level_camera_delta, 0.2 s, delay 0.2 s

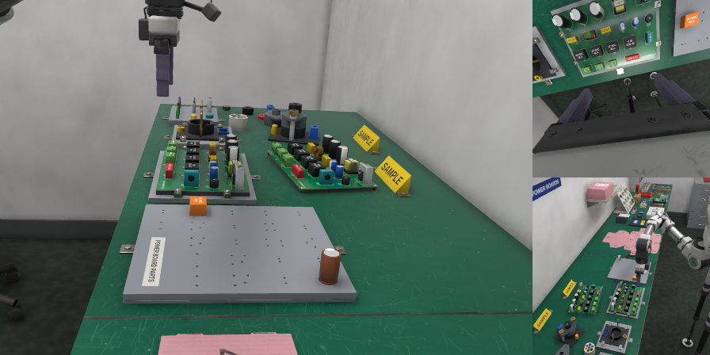R -176 170 947, 0 100 0, 11 0 -99, 110. Base. Camera 342, 2 34 94, 100 -7 0

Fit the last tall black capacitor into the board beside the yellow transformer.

done
